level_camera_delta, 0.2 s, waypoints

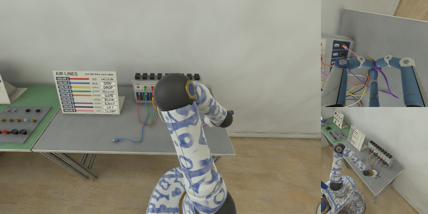R 286 625 471, 13 79 60, -18 61 -77, 10, tips 0 -12 130, 13 5 131, -12 6 132. Base. Head 0 48. Camera 1593, 0 74 67, 100 0 0

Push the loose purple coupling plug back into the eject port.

R486467534501499500490t500502499i490498494m509497494 B500500500 E497500
